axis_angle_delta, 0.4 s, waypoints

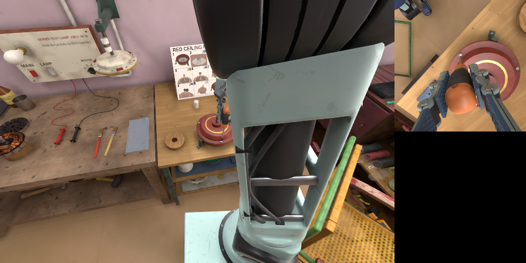R 411 7 226, -1 0 -100, 38 92 -1, 31. Base. Camera -4 132 669, 62 -2 -78, -4 -100 0

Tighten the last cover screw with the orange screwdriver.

position: 0.0 -0.3 0.0; rotation: 0.01 0.00 1.00 54.9; gripper: 0.1
base: 0.0 0.0 0.0
